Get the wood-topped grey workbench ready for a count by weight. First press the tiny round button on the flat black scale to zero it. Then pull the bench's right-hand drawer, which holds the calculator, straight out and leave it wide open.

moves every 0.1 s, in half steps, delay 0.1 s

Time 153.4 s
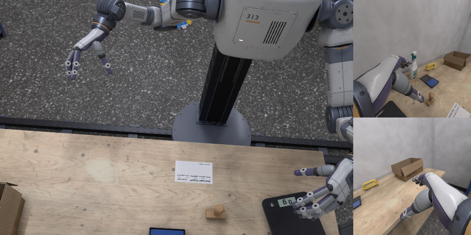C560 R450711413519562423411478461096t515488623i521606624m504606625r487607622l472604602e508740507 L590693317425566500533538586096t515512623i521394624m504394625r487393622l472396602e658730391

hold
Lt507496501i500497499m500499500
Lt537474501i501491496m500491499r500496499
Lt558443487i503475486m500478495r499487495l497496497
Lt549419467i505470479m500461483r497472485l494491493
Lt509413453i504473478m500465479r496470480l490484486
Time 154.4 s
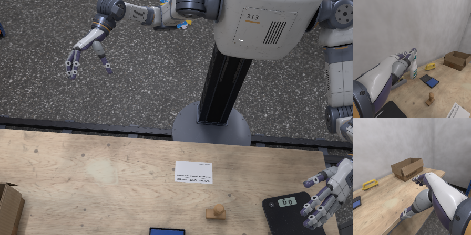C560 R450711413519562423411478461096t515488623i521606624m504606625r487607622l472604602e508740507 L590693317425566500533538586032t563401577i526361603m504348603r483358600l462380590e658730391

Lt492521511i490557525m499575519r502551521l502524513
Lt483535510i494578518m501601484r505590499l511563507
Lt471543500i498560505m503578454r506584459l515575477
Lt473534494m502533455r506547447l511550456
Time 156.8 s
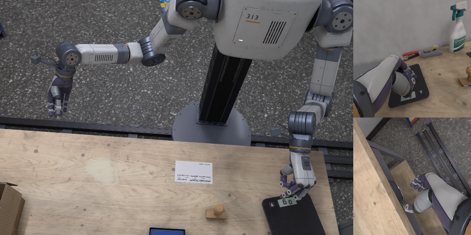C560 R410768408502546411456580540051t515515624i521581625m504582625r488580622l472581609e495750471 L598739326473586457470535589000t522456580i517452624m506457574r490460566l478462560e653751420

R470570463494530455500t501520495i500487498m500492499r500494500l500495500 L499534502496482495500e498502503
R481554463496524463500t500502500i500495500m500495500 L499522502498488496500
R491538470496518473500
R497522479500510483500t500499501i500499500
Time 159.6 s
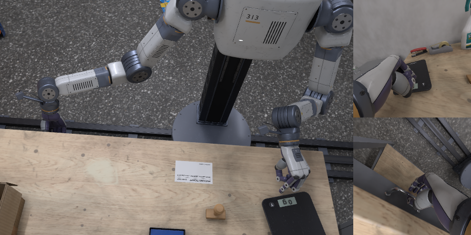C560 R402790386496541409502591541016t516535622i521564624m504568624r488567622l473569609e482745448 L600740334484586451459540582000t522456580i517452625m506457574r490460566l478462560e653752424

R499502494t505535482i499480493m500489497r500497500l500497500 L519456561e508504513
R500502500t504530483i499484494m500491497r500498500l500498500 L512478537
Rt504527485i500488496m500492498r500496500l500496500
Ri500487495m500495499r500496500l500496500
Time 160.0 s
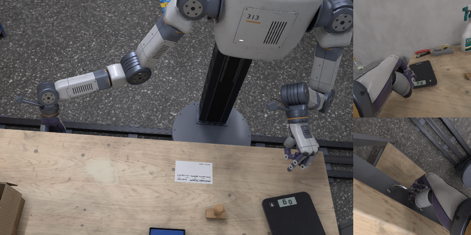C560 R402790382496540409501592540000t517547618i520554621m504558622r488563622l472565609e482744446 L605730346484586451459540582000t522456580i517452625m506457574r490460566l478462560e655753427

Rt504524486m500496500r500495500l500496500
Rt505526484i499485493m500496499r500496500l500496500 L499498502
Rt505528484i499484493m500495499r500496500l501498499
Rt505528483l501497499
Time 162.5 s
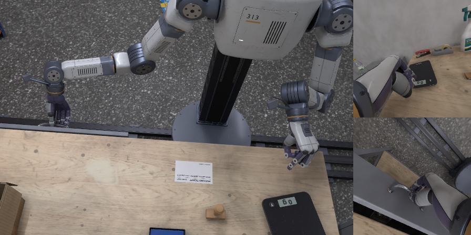C560 R403791409495541409501591541000t514548621i521553624m505550622r487552621l472560609e486748460 L604729347484586451459539582000t522456580i517452625m506457574r490460566l478462560e655753426

R506506634
R506506634
R506506634
R506506631
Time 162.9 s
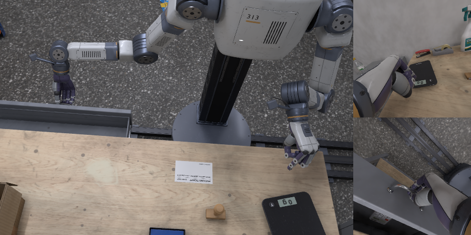C560 R404791434495541409501591541000t514548620i521553624m504549622r488552621l472560609e490748473 L604729347484586451459539582000t522456580i517452625m506457574r490460566l478462560e655753426

R506506631
R507506630
R506506624
R506506610
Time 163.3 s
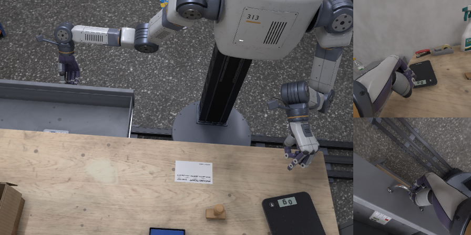C560 R405791458495541409501591541000t514548620i521553624m504549622r488552621l472560609e491745484 L605729347484586451459539582000t522456580i517452625m506457574r490460566l478462560e655753426

R505506590 L497500501
R504506570
R503504553i498479489
R503504536
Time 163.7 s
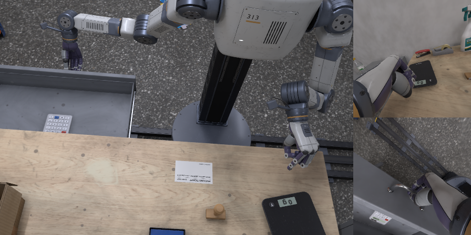C560 R406791473496541409501591541000t514549620i521553624m504549622r488551621l472560609e490742492 L604730347484586451459539582000t522456580i517452625m506457574r490460566l478462560e655753426

R503504521
hold
Rl501497500
Rr500497499
Rt505525486i498484493m501496498r500498499l501498500
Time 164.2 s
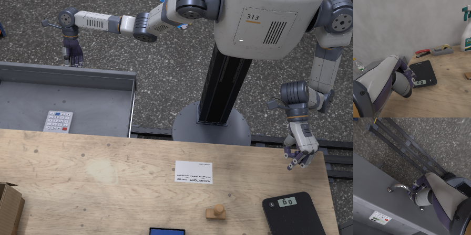C560 R406791476496541409501591541000t514549620i522552624m504549622r488551621l472561609e490741494 L604730347484586451459539582000t522456580i517452625m506457574r490460566l478462560e655753426

Rt502509496i499495498m500499499r500499500l500499499
Rt500499500i502500500m500501500r500501500l500501499
Rt501497500i503501499m500503500r500503500l500503500
Rt500495500i501504499m500505500r500505500l500504500
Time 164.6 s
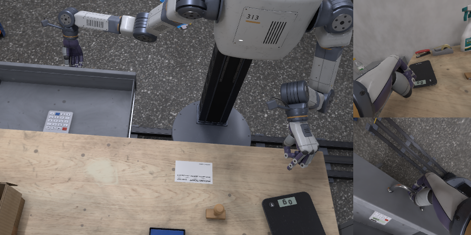C560 R406791476496541409501591541000t514548621i521554625m504550623r487551621l472561609e490741494 L604730347484586451459539582000t522456580i517452625m506457574r490460566l478462560e655753426

Rt500488502i500508500m500511501r500513500l500507500
Rt500487503i500508501m500511502l500504500
Rt500488503m500508502r500508500
hold
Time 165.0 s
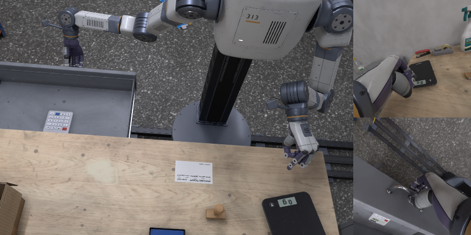C560 R407792477496541409502591541009t515537623i522562625m504560624r487562621l472567609e490741494 L604729347484586451459539582000t522456580i517452625m506457574r490460566l478462560e655753426

Rt500496501i499501500m500502501
R499498504t501494500i499505500m500506501r500505500l500504500
R501484527t501488500i500511500m500511500r500511500l500510500
R506466552i500510500m500510500
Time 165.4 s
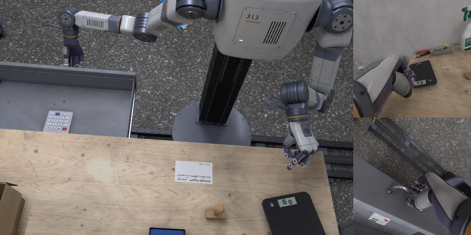C560 R407791477496541409502591541021t515529624i521565625m504565625r487566621l472568609e490740494 L604729347484586451459539582000t522456580i517452625m506457574r490460566l478462560e655753426

R512442571t500493500l500506500
R516428576
R519424566
R518436546
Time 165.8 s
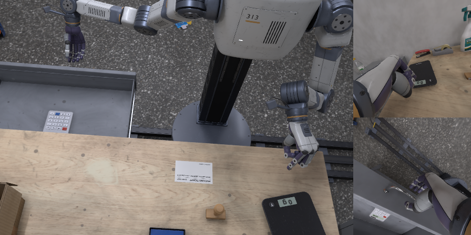C560 R409781490495541409502591541041t515519624i521575625m504575625r487576621l472578609e492737502 L604729347484586451459539582000t522456580i517452625m506457574r490460566l478462560e655753426

R512460525
hold
hold
hold
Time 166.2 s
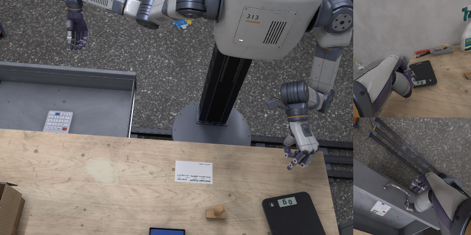C560 R411772496495541409502591541042t515518624i521575625m504575625r487576621l472578609e493734506 L604729347484586451459539582000t522456580i517452625m506457574r490460566l478462560e655753426

hold
hold
hold
hold
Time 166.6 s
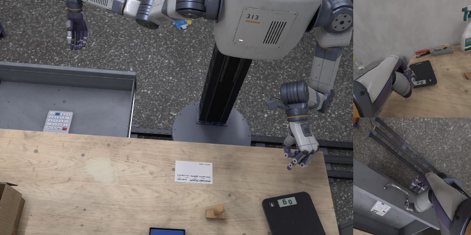C560 R411773496496541409502591541042t515518624i521575625m504575625r487576621l472578609e493734506 L604729347484586451459539582000t522456580i517452625m506457574r490460566l478462560e655753426

hold
hold
hold
hold
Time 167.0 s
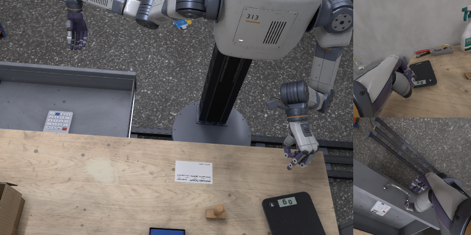C560 R411773496496541409502591541042t515518624i521575625m504575625r487576621l472578609e493734506 L604729347484586451459539582000t522456580i517452625m506457574r490460566l478462560e655753426

done
